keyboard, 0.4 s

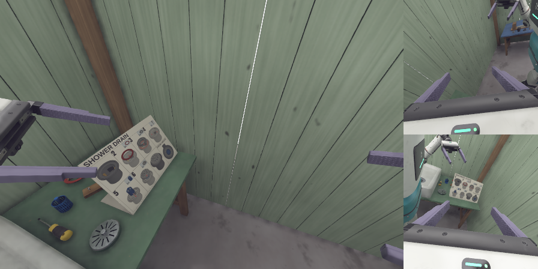R 258 179 101, -74 36 57, 49 -29 82, 128. L -227 184 230, 85 40 33, 23 27 -93, 128. Base. Head 8 35. Camera 631, 0 58 82, 100 0 0

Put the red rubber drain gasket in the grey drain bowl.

L> a1 B 111 4 4.5
